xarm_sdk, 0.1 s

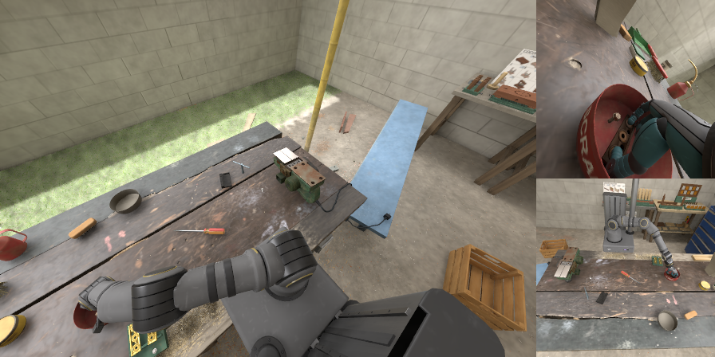R 382 521 804, 2 -1 -100, 60 80 0, 27, tips 14 12 91, 14 67 91, 5 38 52. Base. Head -38 52. Camera -2 113 1559, 49 -39 -78, -62 -78 0
arm.set_servo_cartesian([381.8, 521.2, 804.3, -180.0, 1.2, 142.9])
arm.set_gripper_position(287)
arm.move_thumb(14.3, 12.4, 90.7)
arm.move_index(13.5, 66.6, 90.7)
arm.move_middle(5.5, 37.9, 52.5)
base.move(0.0, 0.0, 0.0)
head.move(-38.3, 51.5)

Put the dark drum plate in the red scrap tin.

arm.set_servo_cartesian([381.7, 521.9, 805.8, -180.1, 7.8, 142.9])
arm.set_gripper_position(318)
arm.move_thumb(13.2, 10.4, 91.7)
arm.move_index(12.5, 68.5, 91.7)
arm.move_middle(5.5, 38.0, 52.4)
head.move(-38.2, 51.5)
